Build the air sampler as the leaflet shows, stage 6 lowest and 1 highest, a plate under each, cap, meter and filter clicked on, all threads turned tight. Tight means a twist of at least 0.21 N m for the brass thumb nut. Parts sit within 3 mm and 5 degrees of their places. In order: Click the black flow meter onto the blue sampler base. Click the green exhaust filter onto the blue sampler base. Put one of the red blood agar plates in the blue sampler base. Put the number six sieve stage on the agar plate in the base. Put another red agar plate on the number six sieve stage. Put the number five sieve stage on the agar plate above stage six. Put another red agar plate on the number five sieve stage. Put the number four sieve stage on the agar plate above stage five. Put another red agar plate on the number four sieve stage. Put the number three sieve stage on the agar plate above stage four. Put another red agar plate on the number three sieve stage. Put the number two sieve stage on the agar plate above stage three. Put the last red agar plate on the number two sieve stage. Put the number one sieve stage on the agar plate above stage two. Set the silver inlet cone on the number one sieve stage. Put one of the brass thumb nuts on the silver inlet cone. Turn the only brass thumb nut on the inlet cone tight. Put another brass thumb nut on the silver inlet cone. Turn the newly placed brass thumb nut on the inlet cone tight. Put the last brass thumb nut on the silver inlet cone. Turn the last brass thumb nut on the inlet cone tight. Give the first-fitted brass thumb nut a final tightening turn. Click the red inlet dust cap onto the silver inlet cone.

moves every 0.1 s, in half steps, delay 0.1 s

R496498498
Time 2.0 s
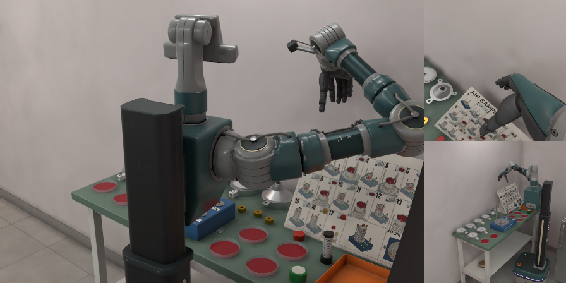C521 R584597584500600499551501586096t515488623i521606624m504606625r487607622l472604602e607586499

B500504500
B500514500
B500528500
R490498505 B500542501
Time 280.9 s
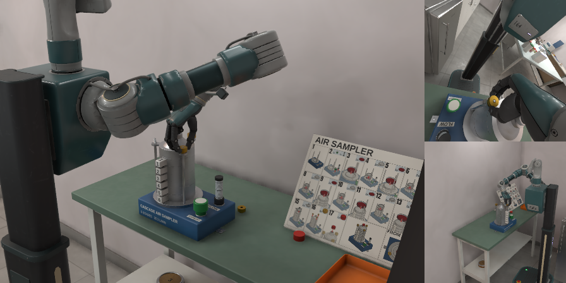C521 R478629582500600499411500455019t511530624i524563625m507564625r490543556l478542551e528551530

R494500504502546500500t507524492
R494498504502546500500t508523492i498491497m499488495e515516453
R496498504502548500500
R496498504502548502500t509524492
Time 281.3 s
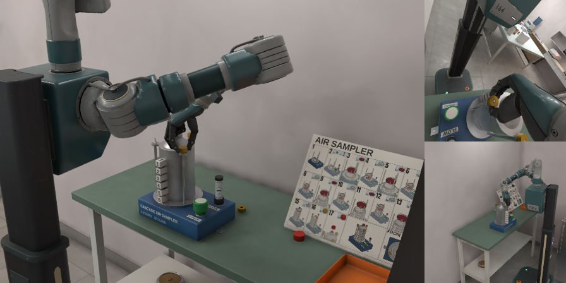C521 R478629582500600499402500481019t511529624i525562625m507564625r490543556l478542551e530552522

R496498504502544500500e509510453
R496498504502530500500
hold
hold
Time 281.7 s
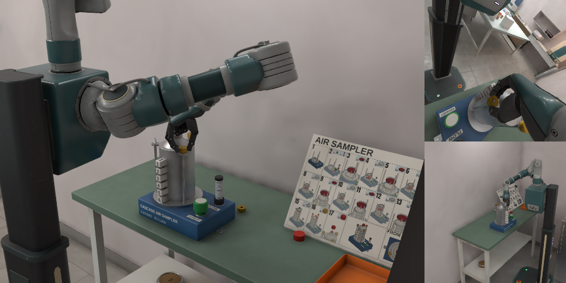C521 R478629582500600499400500509019t511529624i525562625m507564625r490543556l478542551e532554514

R496498504500526500500t510524492i497490497e506516472
R496498502500544500500
R498498502502534502500
Rt511524492
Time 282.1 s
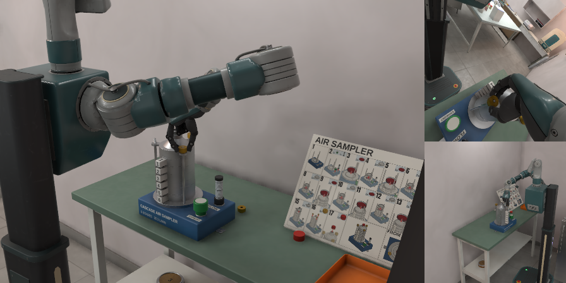C521 R478629582500600499404500527019t511529624i524562625m507564625r490543556l478542551e533556509

hold
Rt512523492i497491497
R498500500500500500500
hold
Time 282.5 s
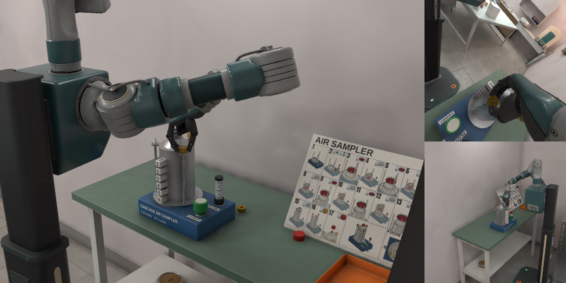C521 R478629582499600499404499529019t512529624i524563625m507564625r490543556l478542551e533556508

hold
Rt513523492
R498500498500500500500
hold
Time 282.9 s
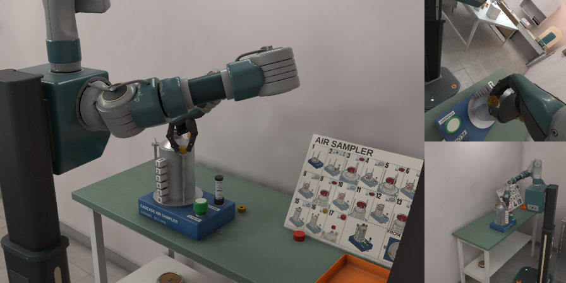C521 R478629582499600499404499528019t512529624i524563625m507564625r490543556l478542551e533556508

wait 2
R496500500t511522492m499489495
R496498502500506498500t506511497i499495498m499494498
R496498502502508498500t499500500i500501500m501500500
Rt500499500m500501500
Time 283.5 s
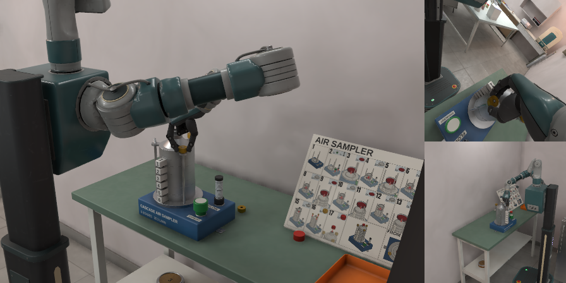C521 R478629582499600499404499527020t514529624i524563625m507564625r490543556l478542551e533556508

R498498502t501499500i500502500m500502500
Rt501499500i500502500m500502500
R498496500t501500500i499500500m500501500
R498474500t501494500i499506500m500506500r500499502l500499501
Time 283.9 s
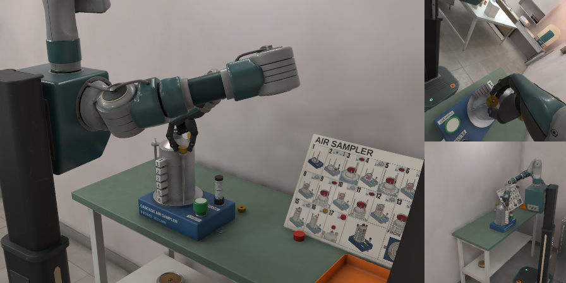C521 R478629582500600500405500530025t513526624i524566625m507566625r490543556l478542551e533556507

R502450500t501493500i500508500m500508500r500498503l500498504
R523442508500498500500r500498506l501497504
R547456519500496500500r500499504l501499505
R564500528500494500500
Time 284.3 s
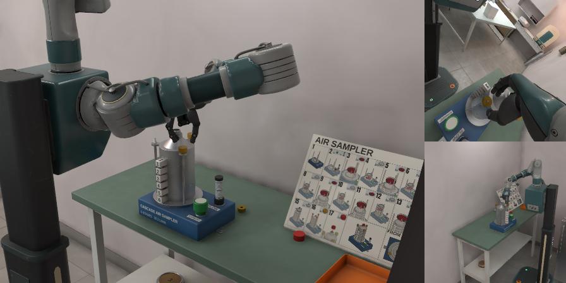C521 R480621583500600500405500530038t514520624i524573625m507574626r490542559l478540554e532554505

R570544529r500500502l500500502
R566572525498496500500m499500500r500500502l500500502
R562578524500496498500
R558580522500496498500r500500502l500500502
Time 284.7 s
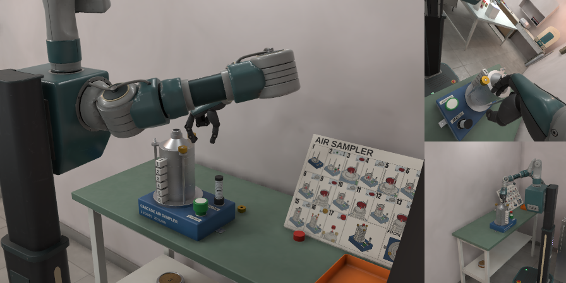C521 R495627589499600500404499527040t514519624i524574625m507575626r490541563l478539557e533558509

R554582522500496498500r500500502e503532538
R552586520500496500500
R552586520502496498500r500499501l501500501
R549586519502496498500r500499501
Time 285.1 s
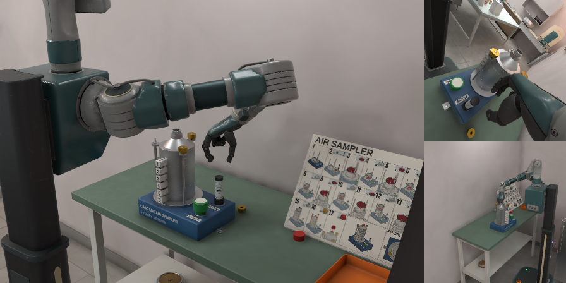C521 R507645593499600499403499524040t514519624i524574625m506575626r490541565l478539559e534566517

R545588519500496498500
R541590517500496500500
R539586515502496500500
R531572512502496498500
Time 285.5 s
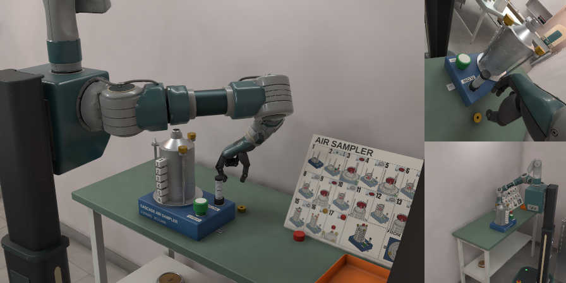C521 R518664597499600499402499521040t514519624i524574625m506575626r490540566l479539560e533577526

R521556509
R508530503
hold
hold
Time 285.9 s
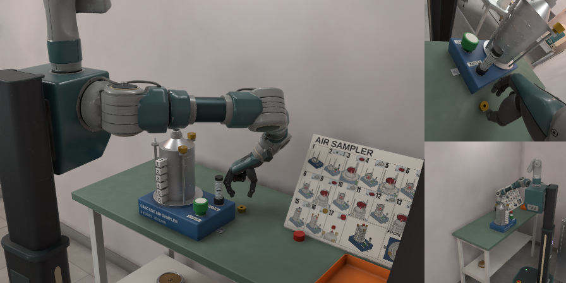C521 R523676599499600500402500519040t514519624i524574625m506575626r490540566l479539560e531585532

hold
R502518500
R504538500500498500500
R502550498
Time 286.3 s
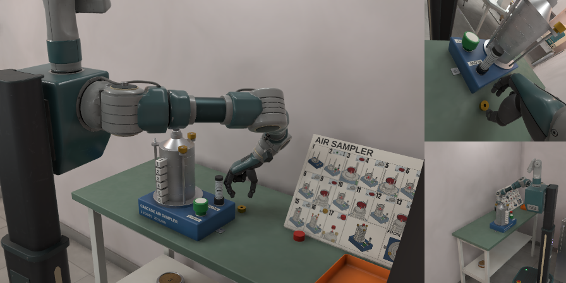C521 R523676599500600500402500519040t514519624i524574625m506575626r490540566l479539560e531586532

R500548498
R498540498
R498528498t501503500i500497500m500497500
R496514500t501508500i500492500m500491500
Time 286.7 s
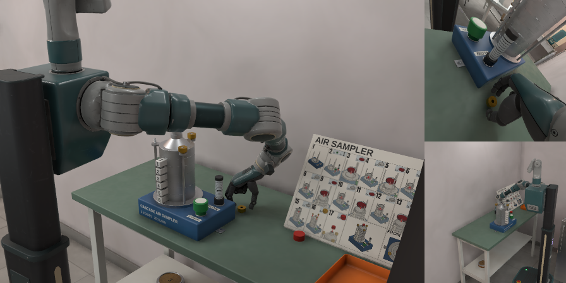C521 R524687599499600500402499518040t514519624i524574625m506575626r490540566l479539560e529593535

Rt501503500i500498500m500498500
Rt501516496i499493498m500492497r500500498l500500498
Rt500502500i500496500m500496500r500500501l500499500
Rt499502500r500500501l500500501
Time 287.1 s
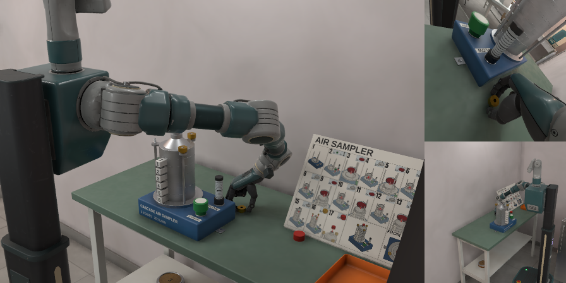C521 R524689599500600500402500518028t516526624i524569625m506569625r490540565l479539559e529594536

Rt500499501i500501501m501500500r500500501l500500501
Rt501517495i499495498m500494497r500500498l500501498
Rt503527490i498490496m500489495r500500497l501500497
Rt502517495i499493498m499492497r500500497l501500497
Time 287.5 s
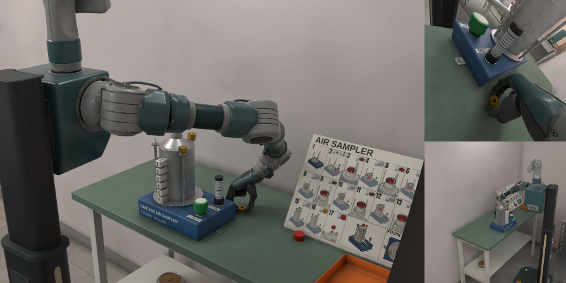C521 R524689599500600500402500518022t516529624i524566625m506567625r490540566l479539559e529594536

Rt502518494i499490497m499489496r500500497l501501497
R498494498t502523491i498487496m499486494r500500497l501500497
R498472498500496500500t502524490r500500497l500500498e502478502
R496442498500492500500t502525490i498487496m500486494r500500497l500500498e508460499
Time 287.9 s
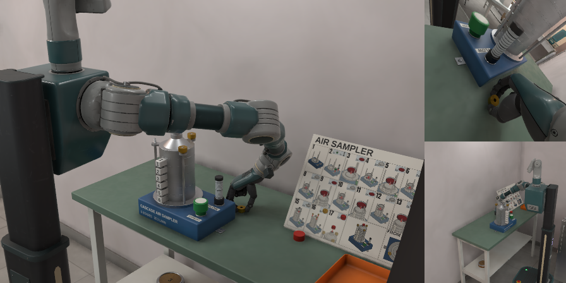C521 R524689599500600500402500518019t516531623i524565625m505566625r490540562l479540555e529594536

R494412500500484500500t503527489i498486495m500485494l500500498e510446493
R490398499500476500500r500501497l500501498e509448491
R484388499500472498500t503529488i498485496m500484494l500501498e508446495
R476388500500470500500t503530487
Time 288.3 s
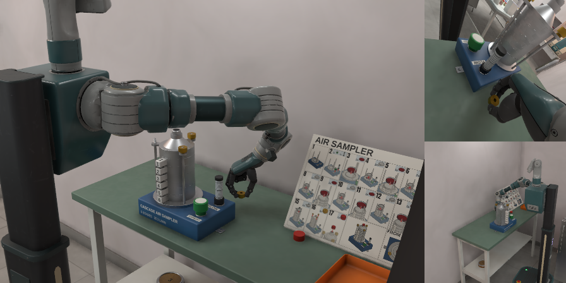C521 R524676599499600500400499510019t516531623i523565624m505566624r490540559l479540553e531583534

R470388502498470500500r499501499l500501499
R462392501498470500500t502527489i499486495m500485494l500501499
R454394501500472500500t501524491i499487496m500487495r499501499e495446508
R446398502500472500500t501522492i499488496m501488495r500501499e491444511
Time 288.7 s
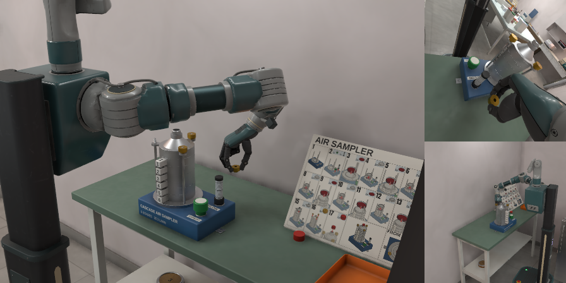C521 R518650599500600500401500485019t516532623i523565625m505566625r490541557l478541551e531572533

R436404502498470500500t501520493i498490497m501489496r500502499
R428412501498470500500t502519494i498491498
R420418502500470500500t502518494i498492498m499490496
R412424502500470500500t502517494i499493498
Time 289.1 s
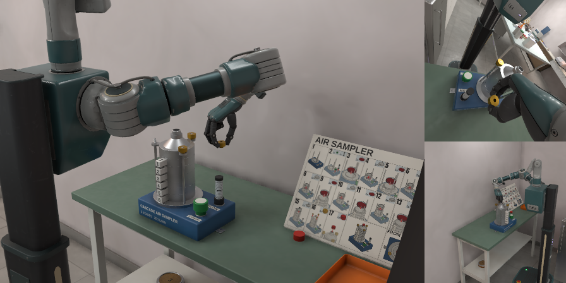C521 R506630600500600500406500465020t515531624i524565625m507566625r490543556l478542551e529560535

R404436503500472500500t501516495m500491497
R398446505500472500500i499493498
R394456503498470500500t501517494m500491496
R390466504498470500500e462472553
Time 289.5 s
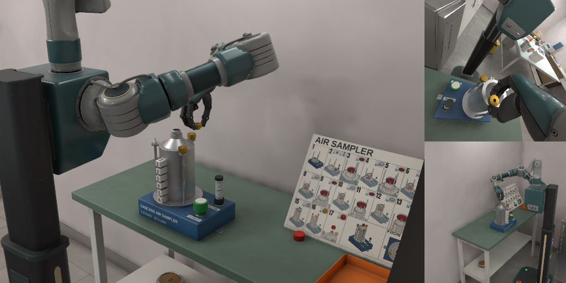C521 R487616601500600500416501446020t515531624i524565625m506566625r490543556l478542551e524553541

R388482504500472500500
R390496504500472502500t502519494i498491498m500489496
R412512502500476502500t502521493i498490497
R440526502500482500500m500488495
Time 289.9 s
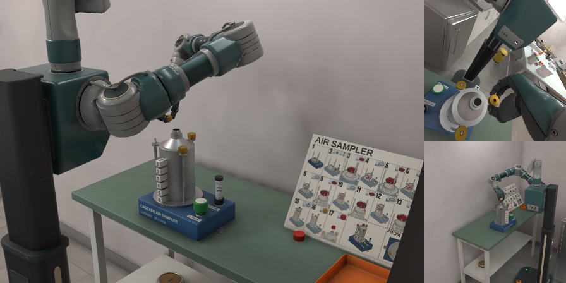C521 R467612602501600500428500431020t515531623i524565625m506566625r490543556l478542551e516548553

R470526500500490500500
R488520499t502520493i499491497
R498512498t502519493m500489496
R498508498i499492497
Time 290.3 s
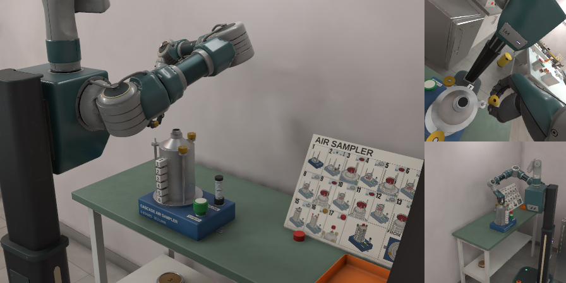C521 R456617602501600500436500423019t515531624i524565625m506566625r490543556l478542551e512550559

hold
hold
Rt503521493i498491497m499488495
Rt503522492i498490497m499487495
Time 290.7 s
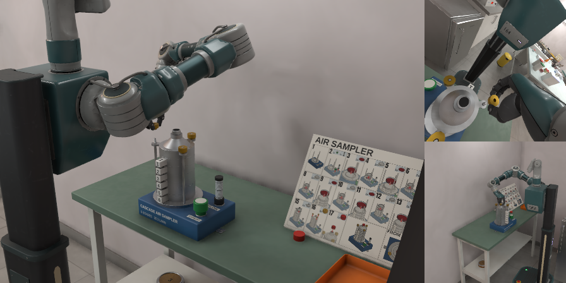C521 R456618602500600500436500423020t516531623i524565625m507566625r490543556l478542551e512551559

R498500500
R498504500500502502500
R498510498498502502500
R498512496
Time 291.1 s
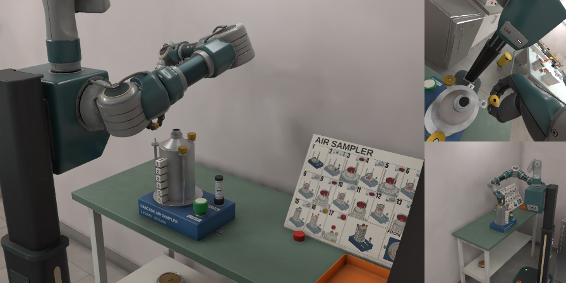C521 R456618602500600500436500424019t516531623i524565625m506566625r490543556l478542551e513551559

R496510498498500500500
R496510498
R498510498
R498512498500502502500
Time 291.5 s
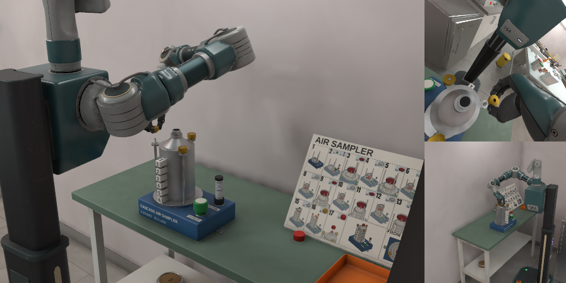C521 R456621602499600498435498424019t516531623i524565625m506566625r490543556l478542551e513553560

R498512500
R498512500500500500500
R496510500
R496510498
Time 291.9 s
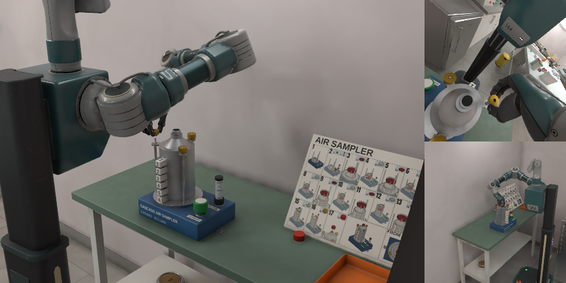C521 R456623602498600498435497424019t516531623i524565625m506566625r490543556l478542551e513555560

R496510498
R498510498t501521492i498491498m500488495
R498510500
R498512500
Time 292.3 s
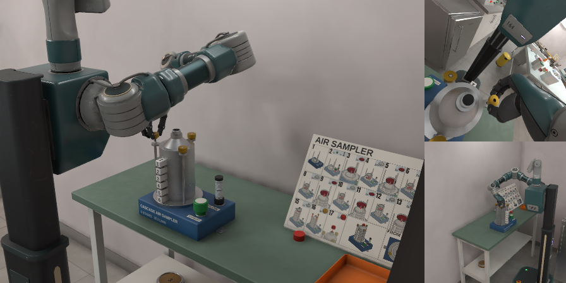C521 R456626602498600498435498424019t516531623i524565625m506566625r490543556l478542551e513556560

R496512500
R496510498
R498508498t501520493i499491497
R498506500
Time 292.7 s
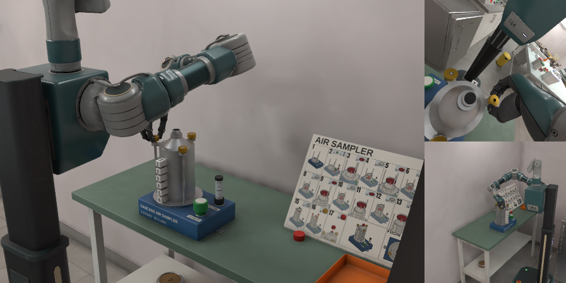C521 R456628602498600498435497424019t516531623i523566625m506566625r490543556l478542551e513557561

hold
hold
R498500500
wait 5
R496500498502542498500t501524491i498489497m499486494
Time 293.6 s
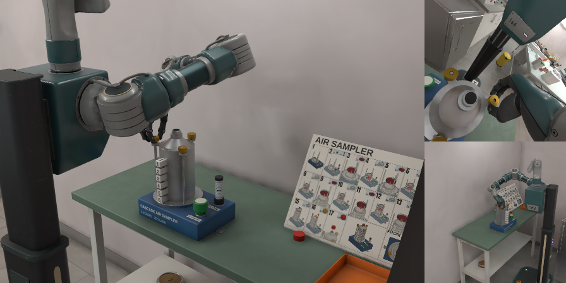C521 R456628602498600498435497424019t516531623i524565625m506566625r490543556l478542551e513557561

R496500498504586496500t501525490i498488497
R498500498502606496500m499486494
R496500500500606500500
R496500500500606500500e529460424
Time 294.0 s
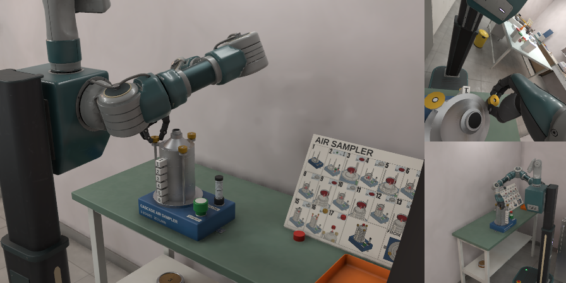C521 R456628601501600499404500472019t516532623i524565625m505566625r490543556l478542551e520555551

R496500500502606500500i499489496
R496500502502606500500t501524491i499489497e482408449
R494500502502600500500t501518494i499492498m500490496
R496498502502564500500t500506498i499498500m500497499
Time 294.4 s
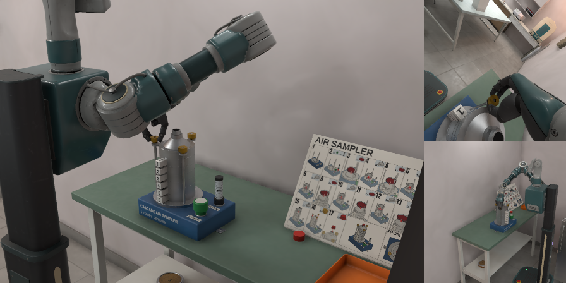C521 R456629601500600499411500546019t516531623i525565625m506565625r490543556l478542551e522542537

R496498502502526500500t500500499i499501500m500501500
Rt500500499i499502500m500502500
R496498500500492500500t501500500i500503500m500503500
R496498500500456500500t500499500i500503500m500503500
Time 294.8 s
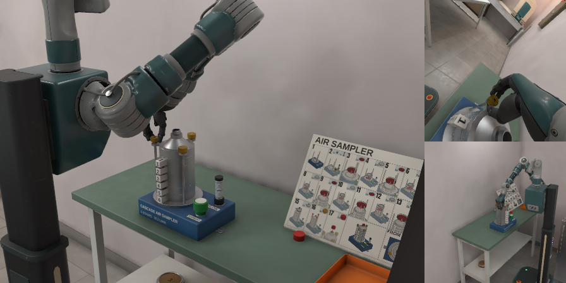C521 R456628601500600500422500563023t516528623i524567625m506567625r490543556l478542551e514529537

R498500500500418500500t500495500i500506500m500506500r500499501l500499501
R502500502500398500500t499493500r500499502
R498500500500392500500r500498506l501498505
R494500500498392500500t499496501m501501501r500499504l501499504
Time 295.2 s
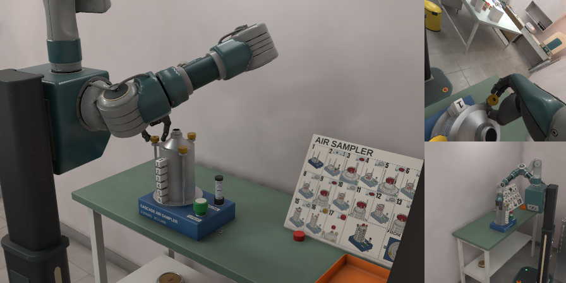C521 R457628601500600500402500519033t516524624i524572625m506572625r490542557l478541552e524548539

R494500498498394498500r500499507
R496500498500394498500r500499505l501499503e455518577
R498500500500394500500
R496500500500394498500l500499503
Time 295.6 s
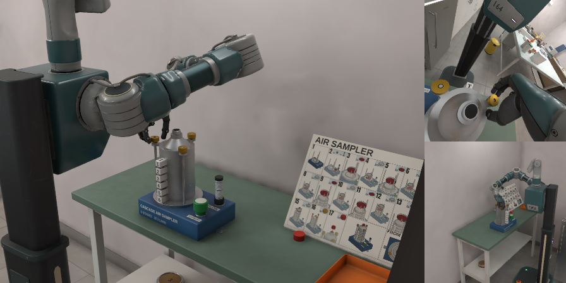C521 R456628602500600500422500437038t515520625i524573625m507573626r490540565l479539557e518557555

R496500500500394498500r500500501
R496500498500394498500
R496500498500394498500l500501501
R498500500500394496500e451488538
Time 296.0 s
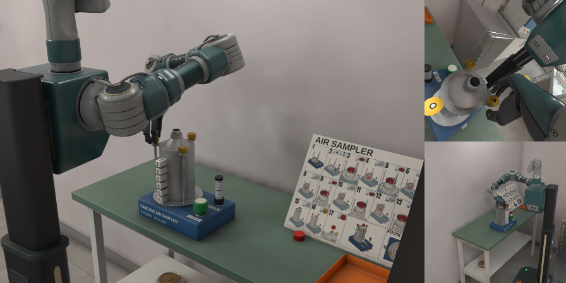C521 R456628602499600500488500401038t515520625i524573625m507573626r490540566l478538559e507558568

R496500500500394496500
R494500500500394498500e459466519
R496500498500394498500e465454509
R498498498500394498500
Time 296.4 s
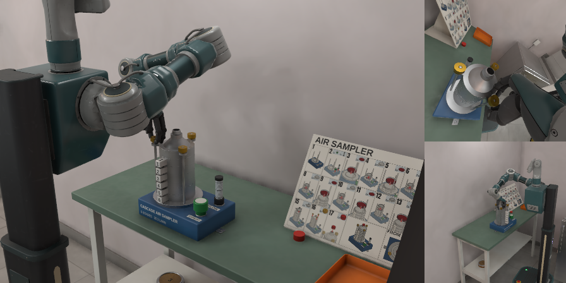C521 R456628602500600500560500420038t515520625i524573625m507573626r490540566l478539560e498555574

R496498498500396500500e495472492
R498500498500396500500
R498500498500396498500
R498500498500394498500
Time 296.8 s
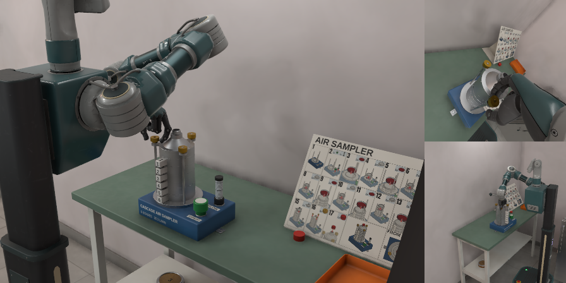C521 R456628602500600500599500484038t515520625i524573625m507573626r490540566l478539560e496548573

R498500498500394500500m500501500
R498498498500396500500
R498498498502396500500
R498498498502394500500
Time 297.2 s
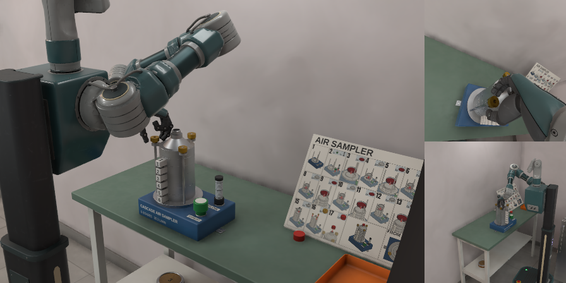C521 R456628602500600500582500557038t515520625i524573625m507573626r490540566l478539560e503544565

R498500498500394500500
R498500498500394500500
R498500498502402500500t500504500i500497500m500497500
R498498500502438500500t500509500i500492500m500494500
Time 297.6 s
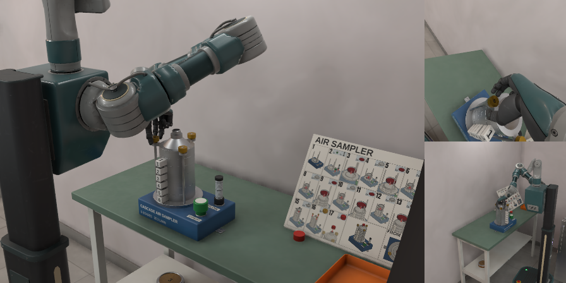C521 R455628601500600499519501598038t515520625i524573625m507573626r490540566l478539560e518545547

Rt500506500i500495500
Rt500505500i500495500m500494500
R496500502500500500500m500497500
Rt501510497i499495499m500496498r500500499l501500499
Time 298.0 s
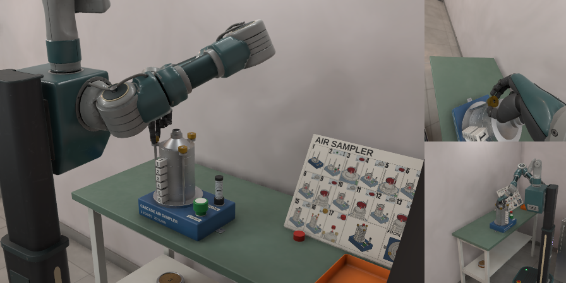C521 R455628601500600500501500600025t515526625i524566625m506566626r490540566l478539560e523547540

Rt502523493i499490497m499491496r500500497l501500497
Rt502525491i499489496m499490495
Rt502525491i499489496m499489495r500500497
R498498500500508500500t502529488i498487495m500487494r500500497l501500498
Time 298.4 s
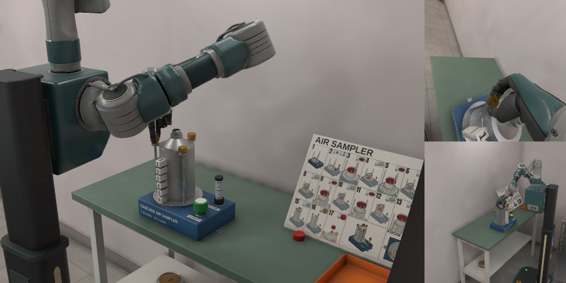C521 R455628601500600500500500600020t516529624i524563625m506565625r490540563l479539557e523547540

R498498500500542500500t503531487i497486495m500486494l501500498e480490533
R496498498500580500500t503531487i497484495m500485494r500500497l500500498
R494498500500600500500t503529488i497485495r500500497l500500498
R496498500500604500500t503528489i498485495m499486494l500500498e430494591
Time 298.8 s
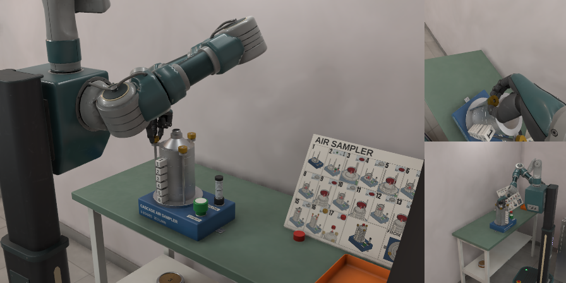C521 R455628601499600500529500596019t515530624i523564625m506565625r490540561l479539555e518546548

R496498498500606500500t504525491i498488496m499487495r500501497l500501498
R496498498498606500500t504522492i499489496m499488495l500501498
R496498500498604500500t503520493i498490497m500489496
R496500500498604500500t503518494i498491497m500490496r499501499l500501499e453518547
